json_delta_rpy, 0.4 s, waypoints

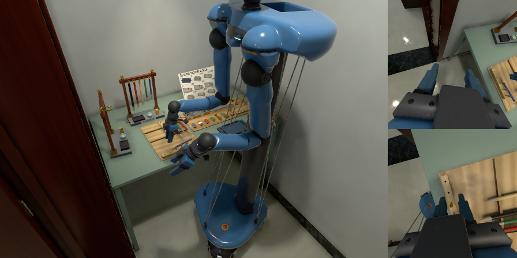R 399 -143 928, 22 4 -97, 22 -98 1, 28. L 421 222 1063, 62 -23 -75, -23 -97 11, 62. Base. Camera 490 962 1851, -17 -77 -61, -97 23 -1

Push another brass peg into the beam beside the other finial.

{"right": {"position": {"x": -40.0, "y": 8.9, "z": -19.2}, "rotation": {"roll": -2.2, "pitch": 12.5, "yaw": 3.0}}, "left": {"position": {"x": -0.1, "y": 0.0, "z": 0.1}, "grip": 0.65}, "base": {"forward": 0.1, "left": 0.1, "turn_left": 0.0}}
